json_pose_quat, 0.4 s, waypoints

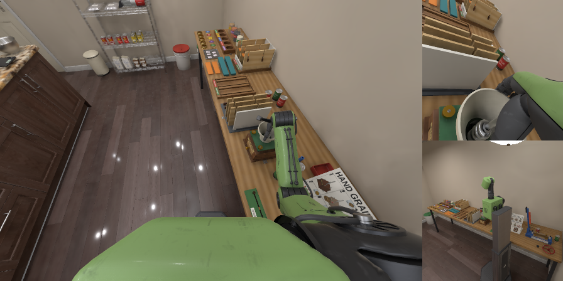R 565 -307 197, 0 0 -100, 88 -48 0, 96, tips 16 -20 119, 21 111 121, 4 110 123, -12 106 122. Base. Head 0 58. Camera 119 -1 802, 53 0 -85, 0 -100 0
{"arm": {"position": [0.565, -0.307, 0.197], "rotation": [0.001, -0.859, -0.512, 0.002], "gripper": 0.096, "thumb": [0.016, -0.020, 0.119], "index": [0.021, 0.111, 0.121], "middle": [0.004, 0.110, 0.123], "ring": [-0.012, 0.106, 0.122]}, "base": [0.000, 0.000, 0.000], "head": [0.000, 1.011]}

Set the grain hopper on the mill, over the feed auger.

{"arm": {"position": [0.566, -0.305, 0.196], "rotation": [0.008, -0.859, -0.511, 0.006], "thumb": [0.014, -0.013, 0.121], "index": [0.021, 0.102, 0.125], "middle": [0.005, 0.103, 0.124], "ring": [-0.011, 0.103, 0.123]}}
